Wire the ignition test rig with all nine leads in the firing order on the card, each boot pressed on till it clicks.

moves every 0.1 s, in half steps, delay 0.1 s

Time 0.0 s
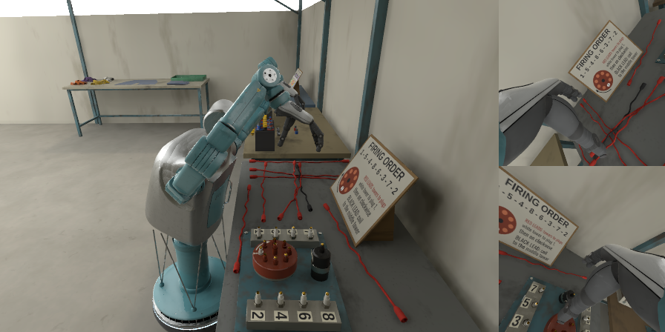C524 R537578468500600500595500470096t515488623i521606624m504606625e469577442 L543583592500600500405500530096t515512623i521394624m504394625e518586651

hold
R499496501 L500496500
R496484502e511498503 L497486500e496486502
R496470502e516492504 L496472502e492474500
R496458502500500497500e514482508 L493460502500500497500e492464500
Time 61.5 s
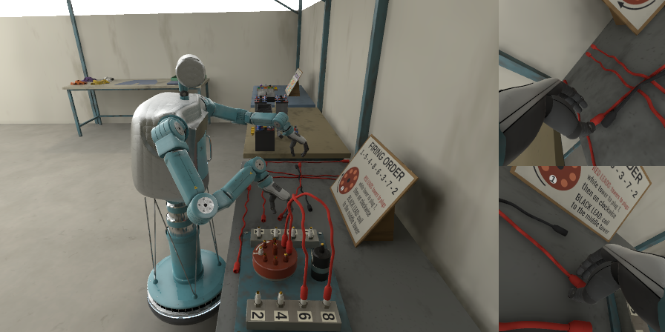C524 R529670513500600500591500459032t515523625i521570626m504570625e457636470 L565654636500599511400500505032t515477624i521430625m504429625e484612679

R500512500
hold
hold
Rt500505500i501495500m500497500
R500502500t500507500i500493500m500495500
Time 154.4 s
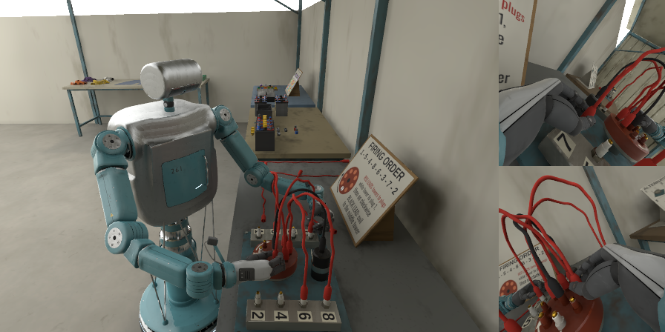C524 R515644419556526579583484447011t519534624i521561626m505558625e408635430 L552653467434512426426507567012t521468624i522441626m504442624e506646556

R500500500 L500500500
R500496500 L500496500
R500496500 L500494500503500500500
R500496500
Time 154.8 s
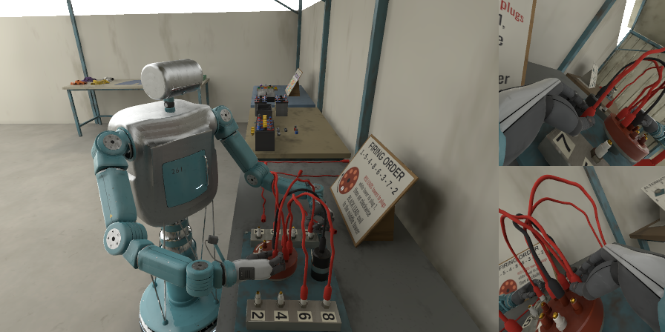C524 R515644419555528579583485447011t517533624i521561626m505558625e407635430 L552653467434513426426506567012t519468624i522441626m504442624e506647558

Rt496518493i500489496m500491495 Lt499483494i499514495m500505498
Rt496520493i500488496m500490495 Lt500484495i499513495
Rt497522491i500487495m500489495 Lt500482494i499514495
Rt498523491i499487495m501490495 Lt500481494
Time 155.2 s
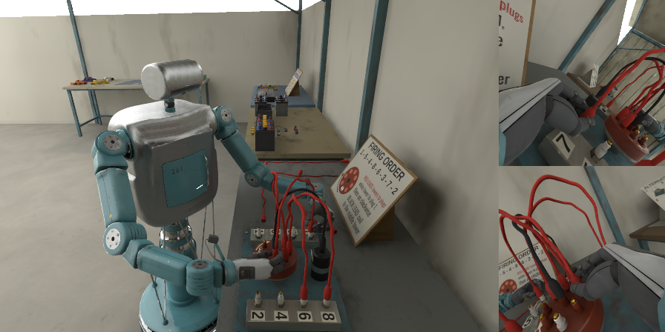C524 R515644419555528579583486447012t516533624i521561625m504558624e407635430 L552652467434513426426505567012t519469624i522441626m504442625e506646558

Rt499511497i499494498m501495498 Lt500491498i499506498m500502499
R500500500t501500500i500501500m501500500 Lt500500499i500499500m500499500
Rt500499500i500501500m500501500 L499500501t500501500
Rt500499500i500502500m500502500 Lt500501500i500498500m500498500
R497498497t500498500i500502500m500502500 L503500506t501502500i500498500m500498500
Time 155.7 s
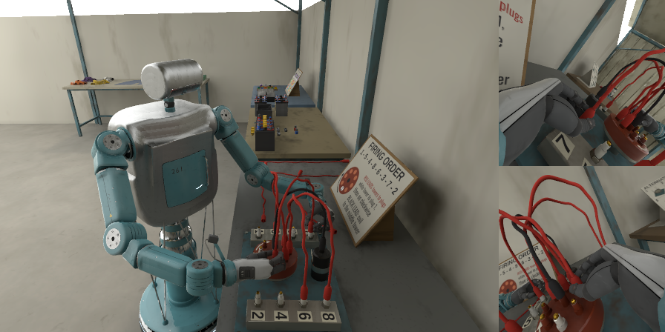C524 R515643419555528579583485447016t517530625i521562625m504560625e407635430 L552652467434513426426505567017t518471624i522439626m504440625e506646558

R493496490t500497500i500504500m500504500 L507498510t501503500i500496500m500496500
R488494481t499494500i500506500m500508500 L515494517t499505500i500492499m500492500
R482490472 L522490523t497503500
R481476471t499497499 L523478525i500496500
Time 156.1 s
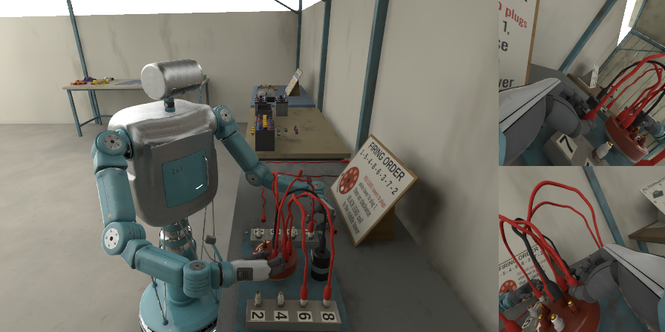C524 R513642415555527579583485447027t516525625i521568625m504567625e406634428 L555651470434513426426505567028t518475624i522432625m504433625e508645559

R485458475e485480475 L520462522t498500500
R490434485t499500500 L513438515
R494412492 L507416507
R499396499 L501402501
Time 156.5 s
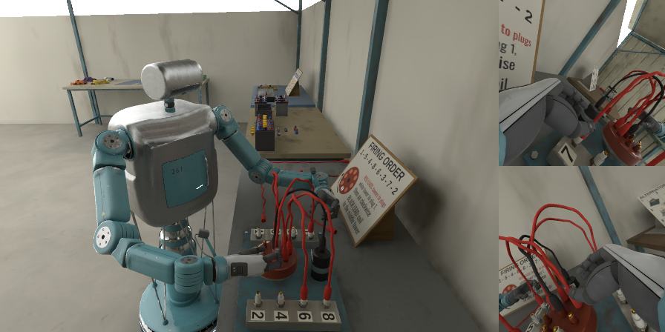C524 R511629411555528579583485447029t515524624i521569625m504568625e403629423 L558639473434513426426505567029t516475624i522431626m504432625e511644563

R500392500 L500396500
R500392500 L500394500
R500390500e501448470 L500394500
R500390500e505444472 L500394500
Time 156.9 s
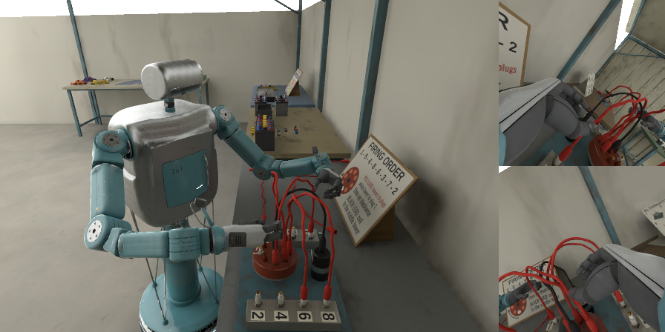C524 R511606411555528579583485447029t515524625i521569625m504568625e402619416 L558616473434514426426505567029t516475624i522431626m504432625e517639564

R500390500e509444476 L500394500
R500394500e514446480 L501394501
R500396500e515444481 L501394501
R500414500 L500394500
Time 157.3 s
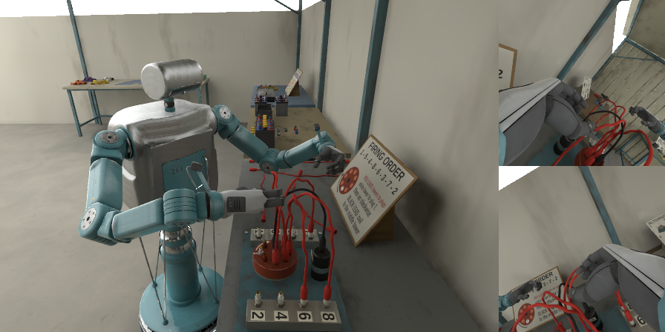C524 R511583412555528579583485447029t515524625i521569625m504568625e405608412 L558594474434513426426505567029t516475624i522431626m504432625e524631563

R500438500 L500398500
R500466500 L500416500
L500442500
L501470499
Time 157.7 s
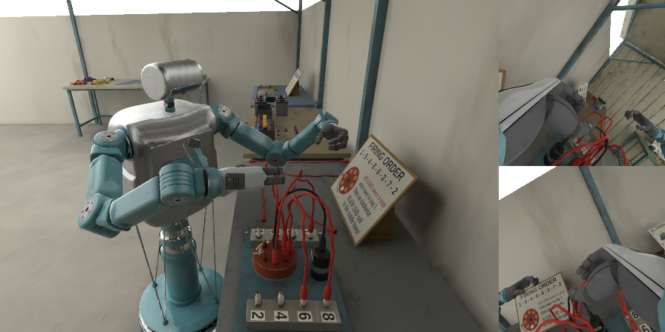C524 R511574412555527579583485447029t515524625i521569625m504568625e406603411 L558576474434513426426505567029t516475624i522431626m504432625e530621560

L501488499
L500498500
hold
hold
B499501504
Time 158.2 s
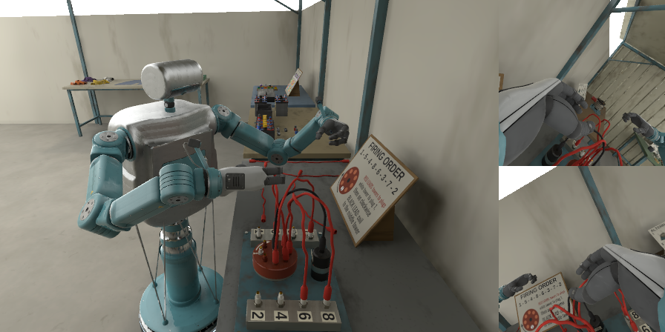C524 R511574411555527579583485447029t515524625i521569625m504568625e406603411 L558575473434513426426505567029t516475624i522431626m504432625e531621559

B498503513
B496506526
B495508538
B493511549
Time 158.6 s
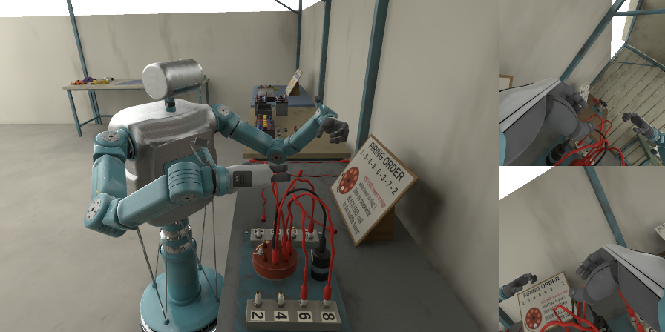C524 R517574419551527582586485451029t515524625i521569625m504568625e416603413 L561575483438513423423505563029t516475624i522431626m504432625e529621571

B492512558
B491514566
B490515571
B489516575
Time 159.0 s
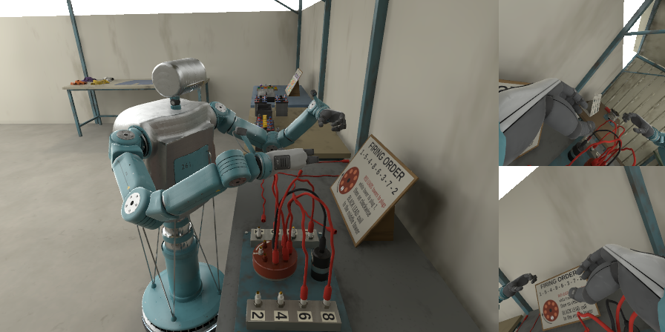C524 R538574447535527590594485468029t515524625i521569625m504568625e441603424 L570575518453513413412505548029t516475624i522431626m504431625e522621600

B488516577
B489516577
B489515574
B490514569
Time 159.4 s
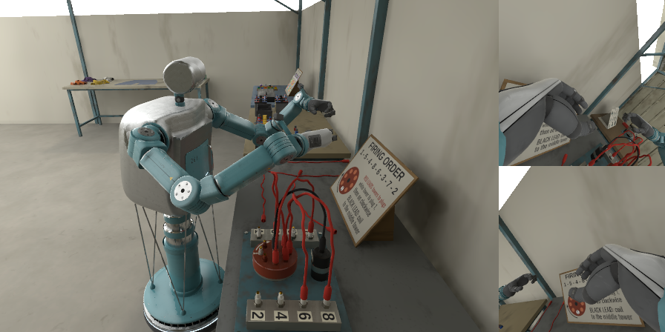C524 R557574488513527595598485491029t515524625i521569625m504568625e467603442 L570575565475513404404505526029t516475624i522431626m504431625e505621632

B491513563
B492512555
B494510545
B496507534
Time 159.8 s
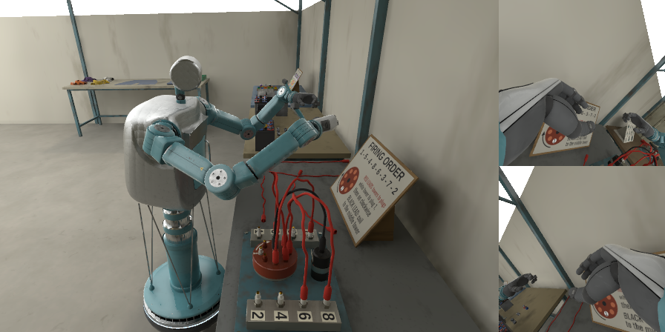C524 R564574522496527596599485509029t515524625i521569625m504568625e483603459 L564575600492513401400505508029t516475624i522431626m504432625e488621653

B497505523
B498502511
hold
hold
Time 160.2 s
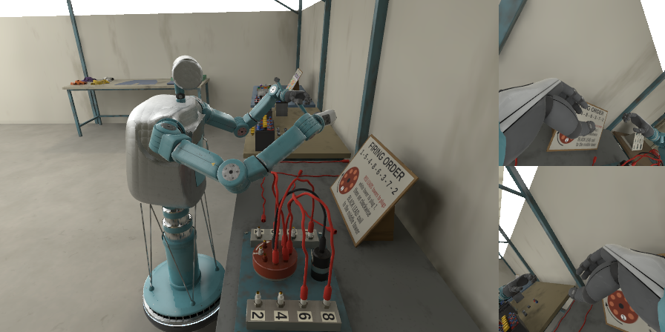C524 R565574533490528596598485514029t515524625i521569625m504568625e486603464 L560575611498513401400505503029t516475624i522431626m504431625e483621658

hold
hold
hold
hold
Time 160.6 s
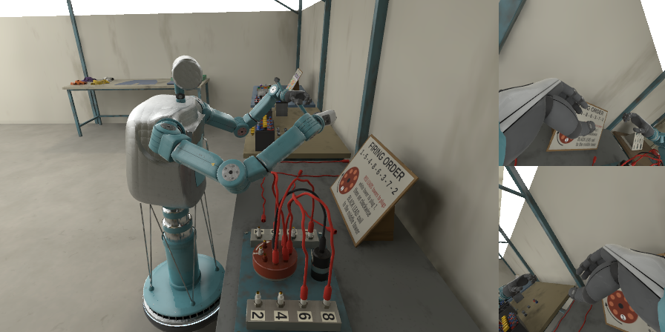C524 R565574533490527596598485514029t515524625i521569625m504568625e486603464 L560575610498513401400505503029t516475624i522431626m504431625e484621658

L501504501511502500500m501499501
L504508504523504499500
L507516504531504499500t499500500
L507522501534506499500
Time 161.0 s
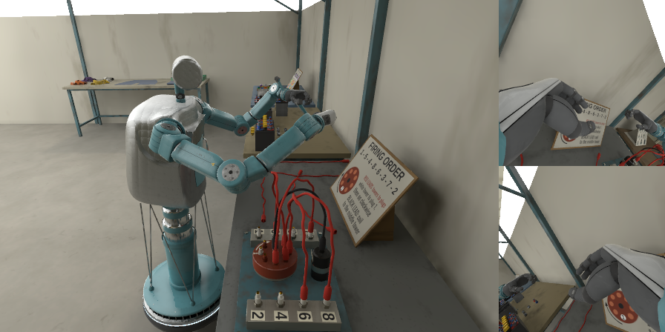C524 R565574533490527596598485514029t515524625i521569625m504568625e486603464 L561576611496524403400505505030t516475624i522431626m504430626e485616660

L506528503537506499500
L507532504540506499500
L507536504540506496500
L506538503540506496500
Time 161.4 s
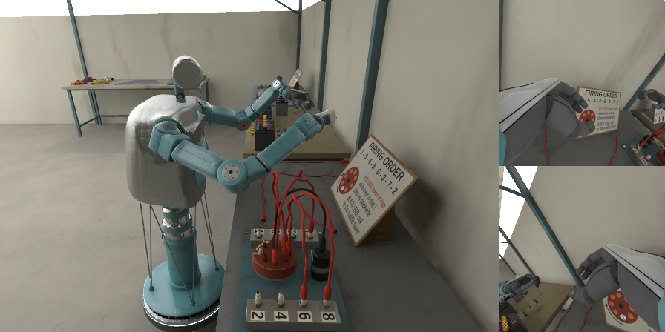C524 R565574533490527596598485514029t515524625i521569625m504568625e486603464 L562584612493549413401504511030t515475624i522431626m505430626e487609661

L506542500540508496500
L506542500538508495500
L506546500538506495500
L507548501538506495500
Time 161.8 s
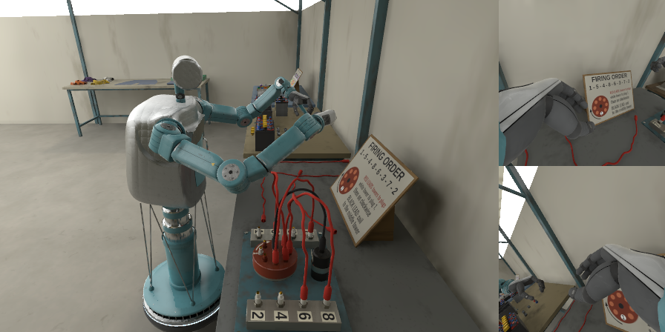C524 R565574533490527596598485514029t515524625i521569625m504568625e486603464 L563593613491571430402504517030t515475624i522431626m505430626e489606661

L506550500538508495500
L506552500538508492500
L504554498538506492500
L504556498538506492500
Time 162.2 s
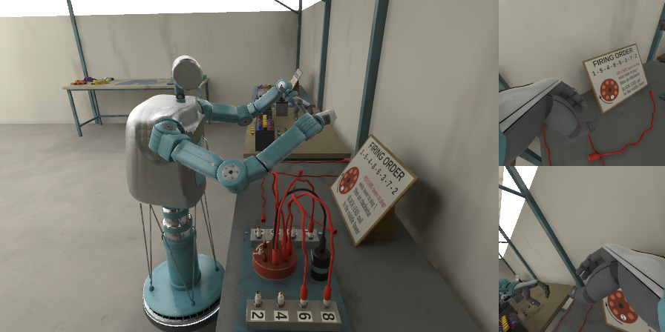C524 R565574533490527596598485514029t515524625i521569625m504568625e486603464 L565605614492588453403503523030t515475624i522431626m505430626e489606661

L503558497538508492500
L503560497537508491500
L503562497537508491500
L501564499538508489500
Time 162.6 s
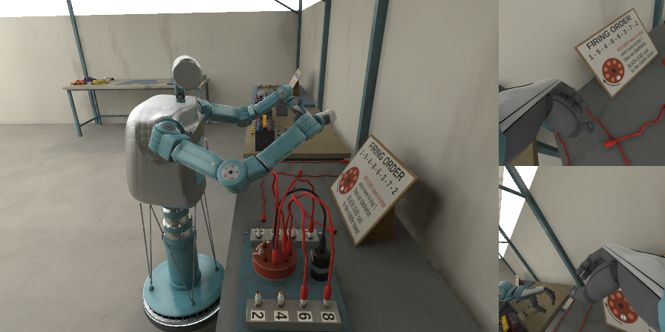C524 R565574533490527596598485514029t515524625i521569625m504568625e486603464 L565618614496598479404502529030t515475624i522431626m505430626e489608660

L503566497538508489500
L501568496536508488500
L501570496535508489500
L500570497536508488500
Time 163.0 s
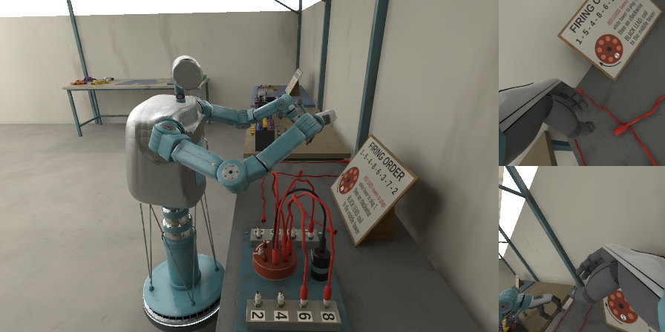C524 R565574533490527596598485514029t515524625i521569625m504568625e486603464 L566632615503600507406501535030t515475624i522431626m505430626e488612659

L498570496535508486500
L498570496532508486500
L500570497522506491500
L499564499514502494500
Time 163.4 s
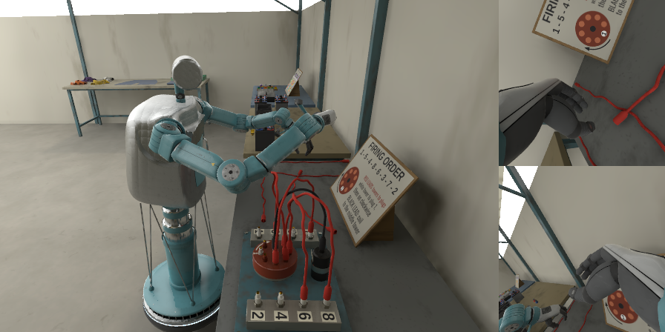C524 R565574533490527596598485514029t515524625i521569625m504568625e486603464 L566647615513595530408500540030t515475624i522431626m505430626e485618658

L499542499
L500516500
hold
hold
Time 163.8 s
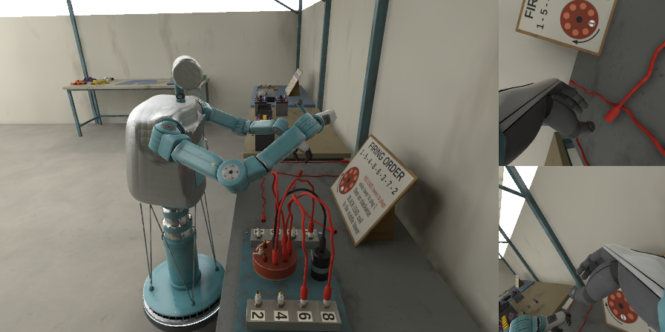C524 R565574533490527596598485514029t515524625i521569625m504568625e486603464 L566654615515593534408500540030t515475624i522431626m505430626e484620657

L497518500
L496538499499498501500
L496554496499496501500e493516496
L496556496
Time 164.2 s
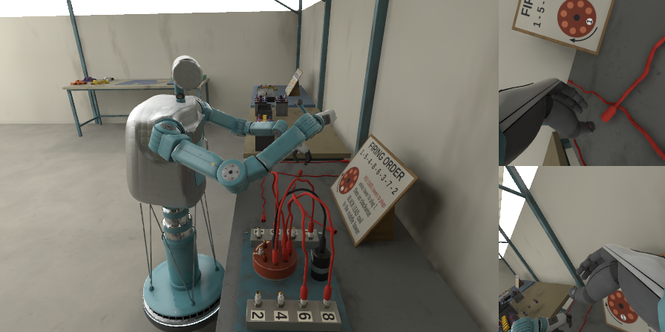C524 R565574533490527596598485514029t515524625i521569625m504568625e486603464 L566659615514593533408500539030t515475624i522431626m505430626e483622657

L497550497500498500500
L497542497
L500530497
L497520497
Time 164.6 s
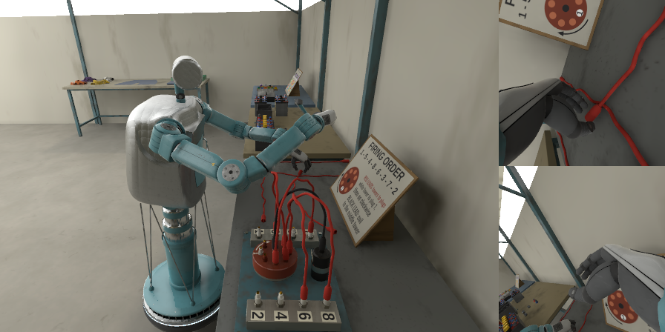C524 R565574533490527596598485514029t515524625i521569625m504568625e486603464 L565669614513593533407500538030t515475624i522431626m505430626e482625655

L496508493
L494502489
L495502487i499500500
L495502487
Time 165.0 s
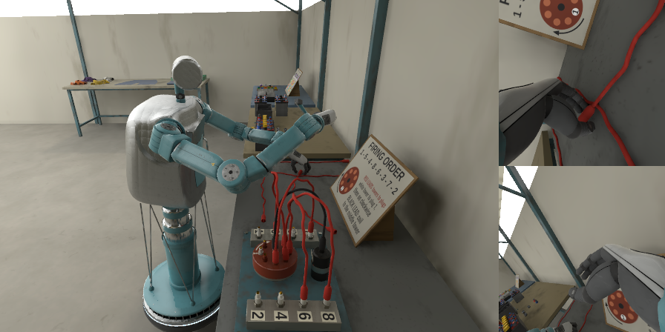C524 R565574533490527596598485514029t515524625i521569625m504568625e486603464 L565670613514593533407500538030t515475624i521431626m505430626e482626655

hold
hold
hold
Li501500500
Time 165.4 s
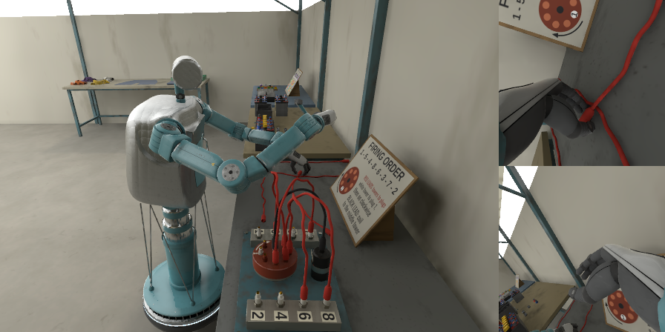C524 R565574533490527596598485514029t515524625i521569625m504568625e486603464 L564671611514593533407500538030t515475624i520431626m505430626e482627654

hold
hold
Li501499500
hold
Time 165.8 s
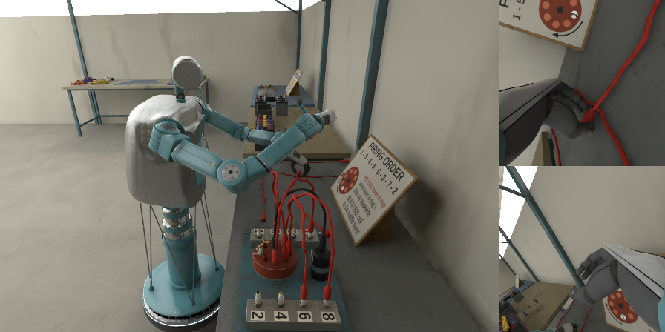C524 R565574533490527596598485514029t515524625i521569625m504568625e486603464 L564670611514593533407500538030t515475624i521431625m505430626e482627654

Rt500499500i500501500m500502500 Li501502500m500503500
L498502496t500496500i500505500m500506499
Ri500501500 L497502494
R503498500492502500500 L497502494i500506500m500505500
